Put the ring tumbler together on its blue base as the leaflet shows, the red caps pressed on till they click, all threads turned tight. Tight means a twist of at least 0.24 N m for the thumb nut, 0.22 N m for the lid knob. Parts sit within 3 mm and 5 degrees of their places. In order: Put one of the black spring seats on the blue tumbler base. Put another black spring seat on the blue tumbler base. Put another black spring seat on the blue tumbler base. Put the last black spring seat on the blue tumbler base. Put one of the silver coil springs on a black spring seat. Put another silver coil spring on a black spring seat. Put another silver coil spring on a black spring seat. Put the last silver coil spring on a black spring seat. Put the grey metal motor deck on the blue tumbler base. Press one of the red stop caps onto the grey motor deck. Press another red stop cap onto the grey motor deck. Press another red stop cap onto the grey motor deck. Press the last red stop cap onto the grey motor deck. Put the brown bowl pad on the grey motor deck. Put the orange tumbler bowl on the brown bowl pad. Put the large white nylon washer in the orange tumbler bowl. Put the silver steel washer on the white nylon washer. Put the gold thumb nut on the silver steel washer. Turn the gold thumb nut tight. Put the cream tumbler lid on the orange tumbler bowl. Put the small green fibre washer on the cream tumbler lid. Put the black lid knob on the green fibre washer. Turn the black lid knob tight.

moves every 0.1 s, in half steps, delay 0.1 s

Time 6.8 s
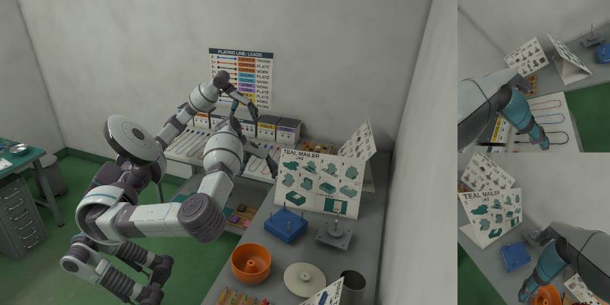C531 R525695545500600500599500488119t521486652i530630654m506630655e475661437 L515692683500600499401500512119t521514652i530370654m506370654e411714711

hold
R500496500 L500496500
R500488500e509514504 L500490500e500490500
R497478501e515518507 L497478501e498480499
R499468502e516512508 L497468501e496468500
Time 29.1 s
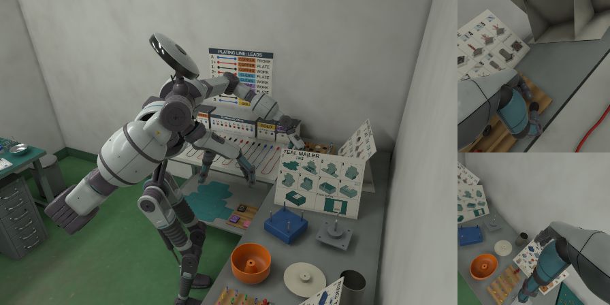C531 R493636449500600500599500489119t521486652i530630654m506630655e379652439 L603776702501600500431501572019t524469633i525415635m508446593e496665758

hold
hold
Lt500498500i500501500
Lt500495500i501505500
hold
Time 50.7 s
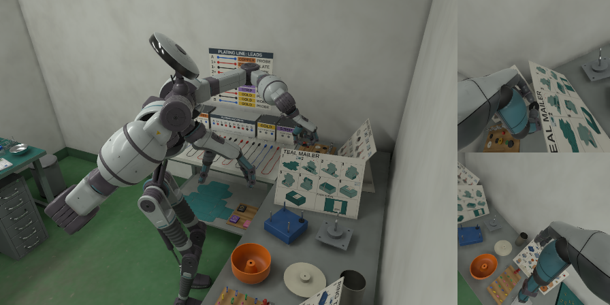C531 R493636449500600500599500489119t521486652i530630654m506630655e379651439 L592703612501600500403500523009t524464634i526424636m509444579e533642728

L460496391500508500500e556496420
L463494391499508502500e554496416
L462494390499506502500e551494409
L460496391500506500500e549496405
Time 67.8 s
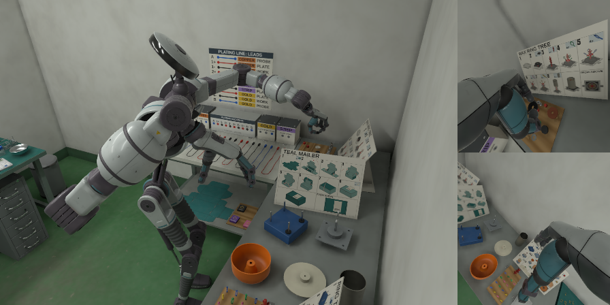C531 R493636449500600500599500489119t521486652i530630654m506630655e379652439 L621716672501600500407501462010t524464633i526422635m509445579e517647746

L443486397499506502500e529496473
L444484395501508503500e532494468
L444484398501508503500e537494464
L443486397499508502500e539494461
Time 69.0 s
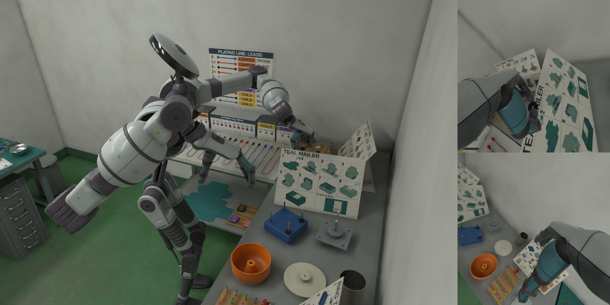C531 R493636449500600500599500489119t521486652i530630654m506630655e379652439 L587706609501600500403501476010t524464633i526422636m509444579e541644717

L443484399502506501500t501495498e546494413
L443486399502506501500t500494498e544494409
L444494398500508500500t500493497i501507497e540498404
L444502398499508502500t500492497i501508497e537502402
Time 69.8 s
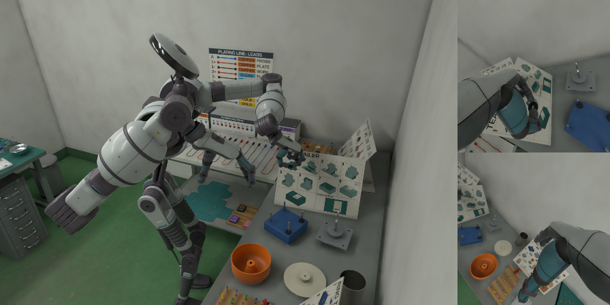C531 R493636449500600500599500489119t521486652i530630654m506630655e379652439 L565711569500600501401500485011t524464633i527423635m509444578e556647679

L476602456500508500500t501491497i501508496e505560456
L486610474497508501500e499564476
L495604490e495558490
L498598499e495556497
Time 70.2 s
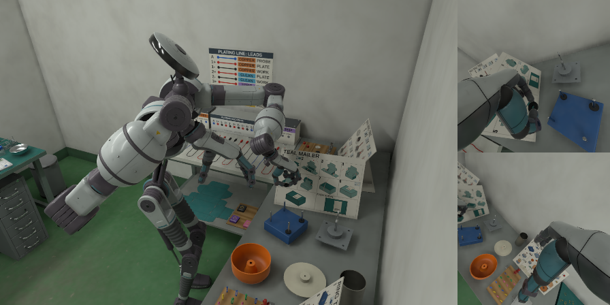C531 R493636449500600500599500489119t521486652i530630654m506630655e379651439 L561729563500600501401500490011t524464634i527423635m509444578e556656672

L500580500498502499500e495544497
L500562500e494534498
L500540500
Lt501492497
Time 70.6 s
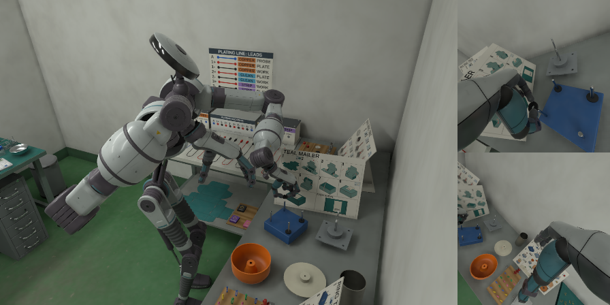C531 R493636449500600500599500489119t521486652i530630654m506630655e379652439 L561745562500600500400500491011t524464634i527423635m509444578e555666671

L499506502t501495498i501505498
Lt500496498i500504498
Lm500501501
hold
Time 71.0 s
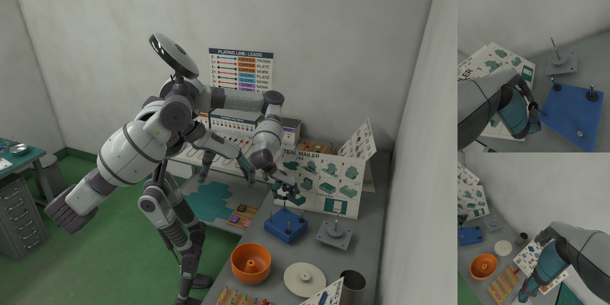C531 R493636450500600500599500489119t521486652i530630654m506630655e379652439 L561746563500600500400500491011t524464633i526423635m509444578e555667671

Lt501496498
hold
hold
L500508500
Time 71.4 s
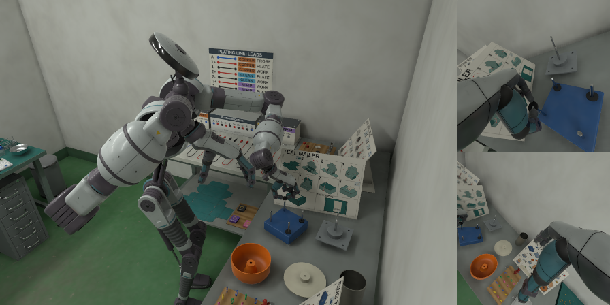C531 R493636449500600500599500489119t521486652i530630654m506630655e379652439 L561746563500600500400500491010t524464633i526423635m509445579e555667671

L499516497501498498500
L499518497
L499514497
L500512500
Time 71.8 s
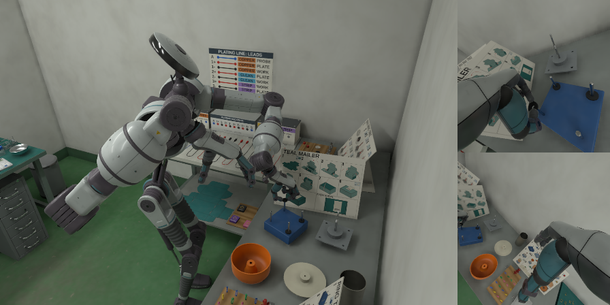C531 R493636449500600500599500489119t521486652i530630654m506630655e379652439 L561749562501600500401501490010t525464633i526423635m509445579e555669670

L499514502
L500512500
L500512500
L500508500t500496499
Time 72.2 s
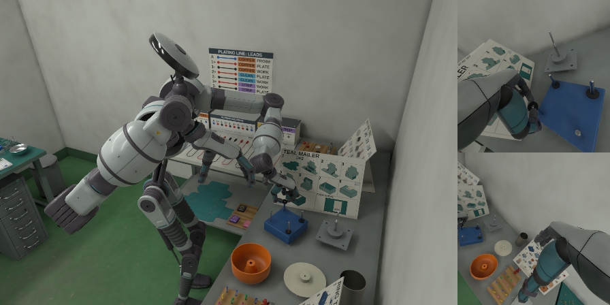C531 R493636450500600500599500489119t521486652i530630654m506630655e379652439 L561752562501600500401501490010t524464633i526422635m509445579e555670670

hold
hold
hold
L500510500e501500498
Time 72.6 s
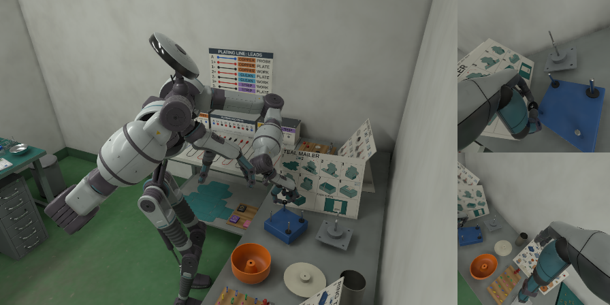C531 R493636449500600500599500489119t521486652i530630654m506630655e379652439 L561752562501600500401501490010t524464633i526422635m509445579e554671670

L500522500e499506497
L500534500e498514496
L500538500
L498540499
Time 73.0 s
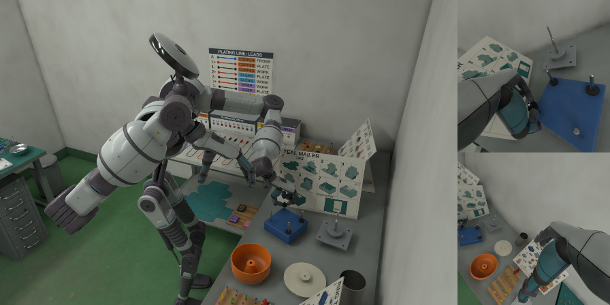C531 R493636449500600500599500489119t521486652i530630654m506630655e379652439 L561758562501600501401501490010t524464633i526423635m509445579e554673669

L498536499
L500530500
L500524500t500495498i501505498
L498514499t500494498i501506498
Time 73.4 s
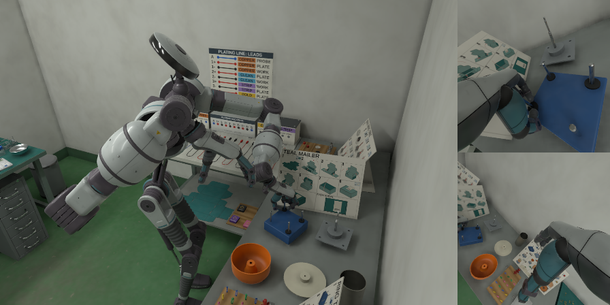C531 R493636450500600500599500489119t521486652i530630654m506630655e379652439 L561764562501600500401501490010t524464634i526422635m509445579e553677669

L498506499t500496498i501504498
hold
Lt501495498i501505498
L500500500t501496499i501504498
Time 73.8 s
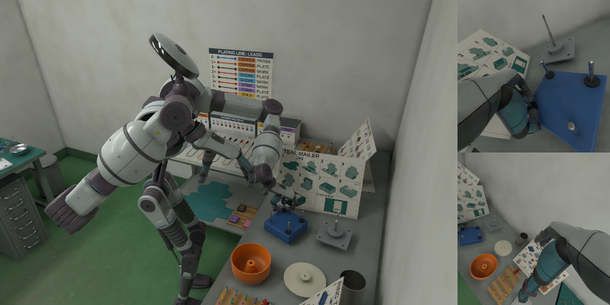C531 R493636450500600500599500489119t521486652i530630654m506630655e379652439 L561765562501600500401501490010t524464633i526422635m509445579e553678669

Lt500499500i500502500
L500498500t500501500i500499500e503492499
L500496500
L501492498t500502500i500498500
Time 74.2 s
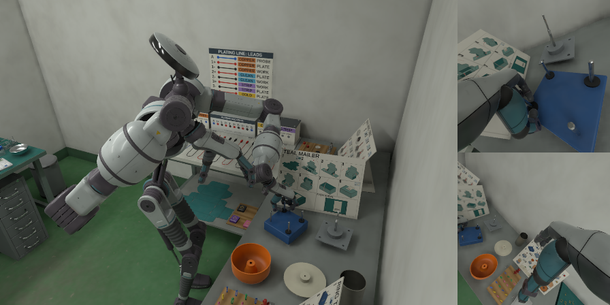C531 R493636449500600500599500489119t521486652i530630654m506630655e379652439 L561765562501600500401501490011t524464633i526422635m509445579e553677668

L500480500t500502500
L500460500t500504500i499497500
L500436500t500505500i499494500m500500503e507462507
L500418500t500503500m500500508e510450506
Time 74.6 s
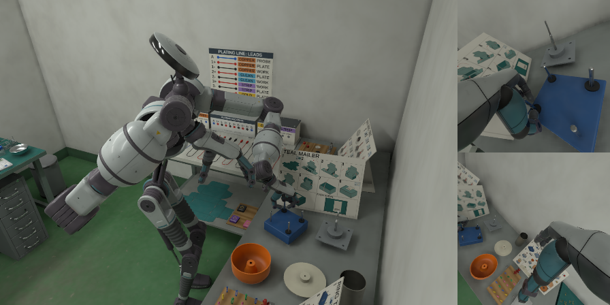C531 R493636449500600500599500489119t521486652i530630654m506630655e379652439 L561757562501600500401501490016t524468633i526418636m509445580e554673669

L502400501e511440509
L499392502m500500508e511440509
L502382501m500501506e509436508
L502382504m500501505e508436510
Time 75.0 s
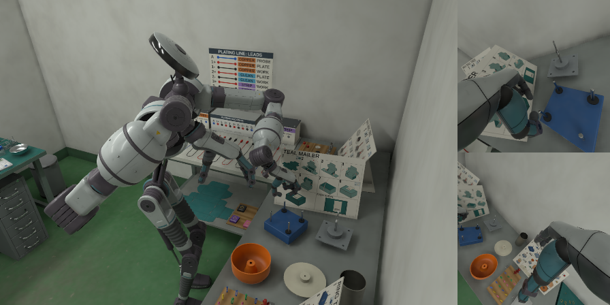C531 R493636449500600500599500489119t521486652i530630654m506630655e379651439 L561736563501600500401501490019t524469633i525415636m509445590e556661671

L509386515502498501500e504434519
L515390529502496501500e500436533
L526398548e491440554
L532414565502496501500e487448572
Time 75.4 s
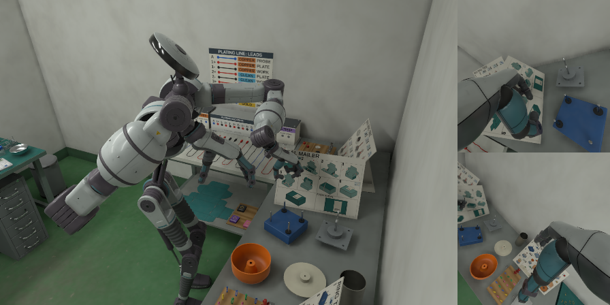C531 R493636449500600500599500489119t521486652i530630654m506630655e379652439 L564713568501600500401501488019t524469633i525415636m509446592e556648678

L540436585500496500500e478460590
L547460597500496500500e470474602
L553480603500496500500e462486607
L553496606e457494603
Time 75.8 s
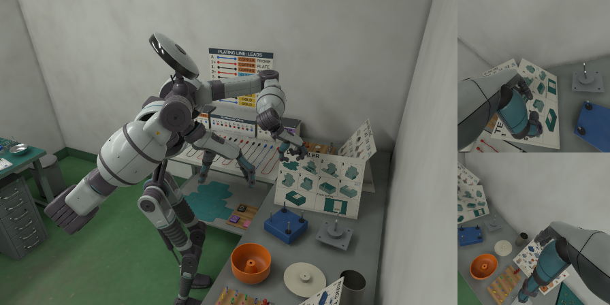C531 R493636450500600500599500489119t521486652i530630654m506630655e379652439 L573703587501600500401501486019t524469633i525415636m509446592e550642698

L552506605502496501500e455502600
L552510605500496500500e450506596
L552512605500496500500e448506592
L551514606500496500500e445506589
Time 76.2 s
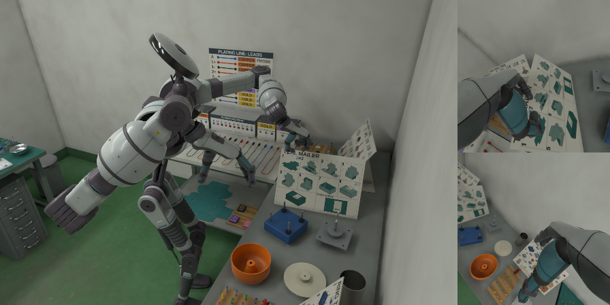C531 R493636449500600500599500489119t521486652i530630654m506630655e379652439 L584705608500600500401501483019t524469633i525415636m509446592e540643718

L552514605500496500500e444506583
L552510605500496500500e442504575
L552514605500496500500e443506570
L552514605e443506563
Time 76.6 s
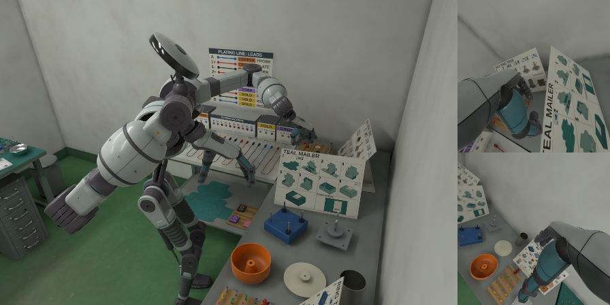C531 R493636449500600500599500489119t521486652i530630654m506630655e379652439 L594708630500600500402500481019t524469633i525415636m509446592e528644734

L552514605500496500500e446506558
L552508605e448504552
L552514605500496500500e451506547
L553510606499496497500e452504541
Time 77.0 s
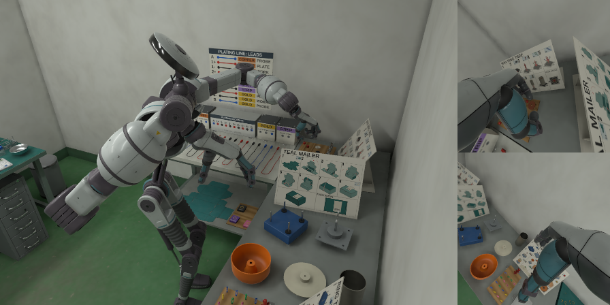C531 R493636449500600500599500489119t521486652i530630654m506630655e379652439 L603710649499600500402499479019t524469633i525415636m509446592e520645742

L553512606499496497500e455504537
L552514605501496498500e461506532
L552514605500496500500e467506526
L552512605500496500500e472504522
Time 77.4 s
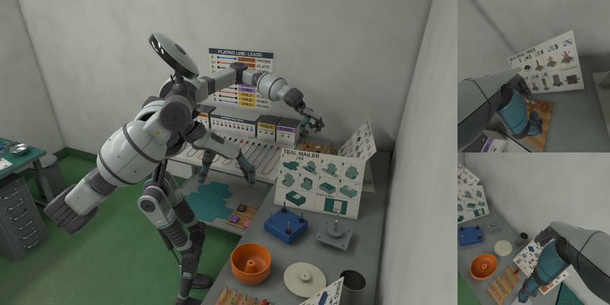C531 R493636449500600500599500489119t521486652i530630654m506630655e379651439 L615713673500600500403500476019t524469633i525415636m509446592e510646751

L552514605501496498500e473504520
L552512605501496498500e479504515
L550514603e484504511
L550522603498496499500e487506509
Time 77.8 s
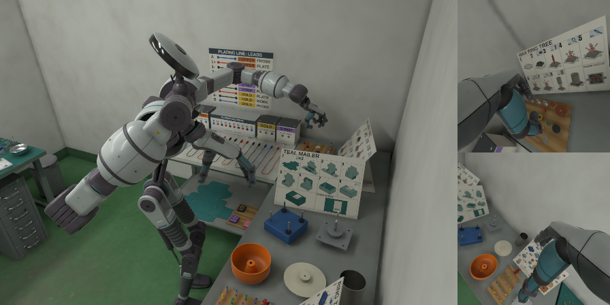C531 R493636449500600500599500489119t521486652i530630654m506630655e379651439 L626716694499600500403500474019t524469633i525415636m509446592e506647754

L549534601499496497500e495510504
L548544595501496498500
L543564585501496498500
L538578574501496498500
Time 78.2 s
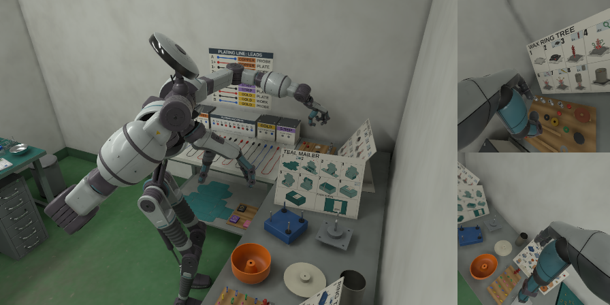C531 R493636450500600500599500489119t521486652i530630654m506630655e379652439 L635724714500600500404499471019t524469633i525415636m509446592e506649754

L530596560501496498500
L522604543501496498500e521532482
L514612526e522534481
L509612513501496498500e520536480
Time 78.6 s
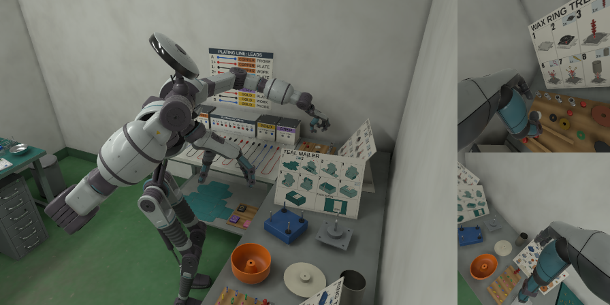C531 R493636450500600500599500489119t521486652i530630654m506630655e379652439 L640744724499600500405499469019t524469633i525415636m509446592e510656750

L502604504e517540480
L501588498e515536481
L499568497e511528486
L498554496e510520488
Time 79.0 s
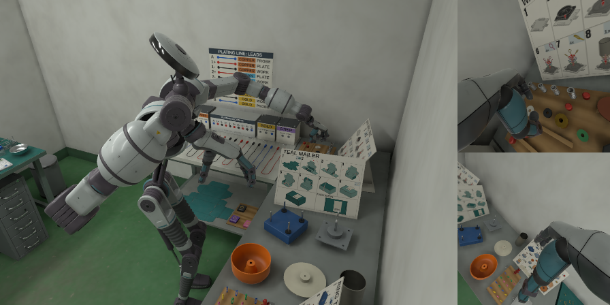C531 R493636449500600500599500489119t521486652i530630654m506630655e379652439 L641763725500600500405500468019t524469633i525415636m509446592e514663746

L498530499
hold
hold
hold
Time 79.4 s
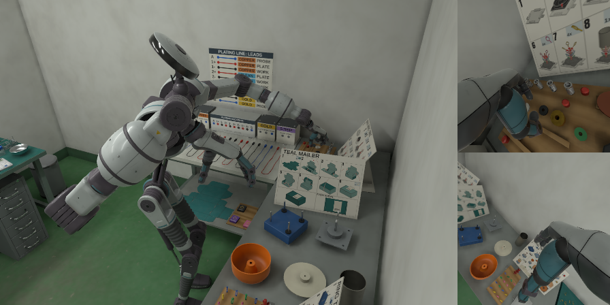C531 R493636449500600500599500489119t521486652i530630654m506630655e379652439 L641767725500600500405500468019t524469633i525415636m509446592e514664745

L500500500
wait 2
L503514492498500499500
L506526487498502499500
L504538486
